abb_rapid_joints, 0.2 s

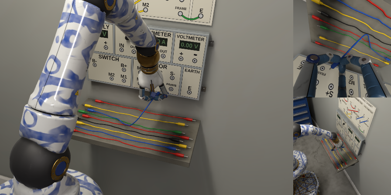R joints 11 25 3 103 1 31 -93, 599 -78 964, 36 -2 -93, 12 99 2, 1, tips 0 -13 133, 1 2 133, -10 6 132. Torso joints 520. Base. Camera -290 -312 1456, 85 25 -47, 30 -95 5
MoveAbsJ [11.4,25.4,3.0,102.6,1.2,30.9,-92.8], vmax, fine, tool0;
g_MoveTo 1.1;
Set_thumb [0.0,-12.7,133.2];
Set_index [0.9,1.5,132.9];
Set_middle [-9.6,5.6,131.8];
Set_torso [520.5];
Set_base [0.0,0.0,0.0];

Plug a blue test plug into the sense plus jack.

MoveAbsJ [13.0,25.8,5.9,101.3,1.0,29.7,-98.6], vmax, fine, tool0;
g_MoveTo 0.0;
Set_thumb [0.0,-6.0,128.8];
Set_index [-8.1,-4.5,125.9];
Set_middle [-2.6,1.6,127.8];
